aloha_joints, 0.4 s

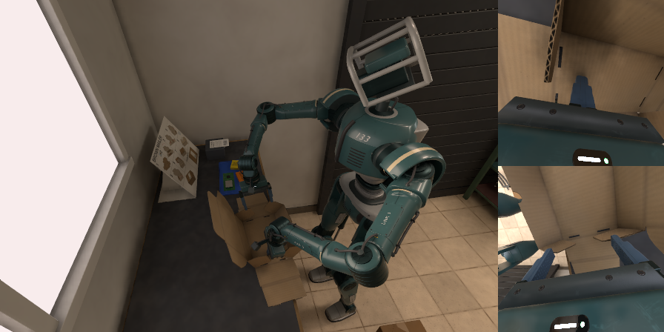R joints 83 28 -99 90 95 -72 -30, 455 -70 108, -12 17 -98, 99 1 -12, 107. L joints 75 38 -104 97 72 -55 65, 461 123 25, 14 -20 -97, -1 -98 20, 0. Torso joints 498. Base. Camera 610 671 944, -13 -76 -64, -97 22 -6
[1.301, 0.666, -1.816, 1.700, 1.252, -0.957, 1.132, 0.00, 1.450, 0.490, -1.729, 1.567, 1.660, -1.262, -0.526, 0.97, 0.498, 0.000, 0.000, 0.000]

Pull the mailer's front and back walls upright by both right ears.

[1.287, 0.656, -1.822, 1.679, 1.249, -0.945, 1.127, 0.00, 1.456, 0.510, -1.773, 1.631, 1.602, -1.193, -0.476, 0.97, 0.496, 0.000, 0.000, 0.000]
